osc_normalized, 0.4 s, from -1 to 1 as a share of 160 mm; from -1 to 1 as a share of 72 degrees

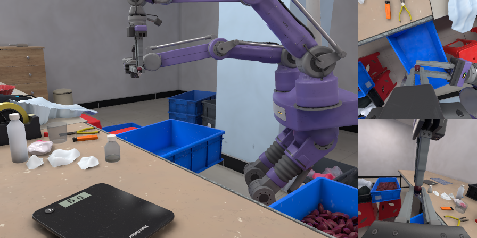R 600 160 206, -35 94 0, 94 35 1, 19. L 597 166 236, 0 0 -100, 54 -84 0, 11. Camera 355 1376 333, 7 -96 -25, -100 -7 0

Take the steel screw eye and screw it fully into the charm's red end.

[0.000, 0.000, 0.000, 0.000, 0.000, 0.000, 0.78, 0.000, 0.000, 0.000, 0.002, 0.000, 0.695, 0.70]
